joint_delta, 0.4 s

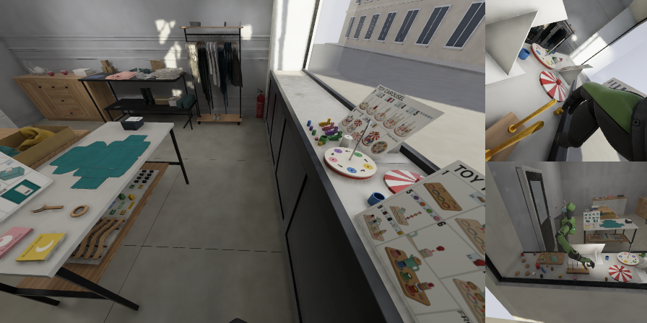R joints -33 106 57 42 80, 514 -639 129, 37 -15 -92, 86 43 27, 47, tips 15 16 124, 24 78 126, 6 77 125, -10 40 66. Torso joints 673. Base. Camera 130 28 523, 73 26 -63, 34 -94 0

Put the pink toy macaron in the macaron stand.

R425477378648459499t500499500m500499500r500500500 B500500500
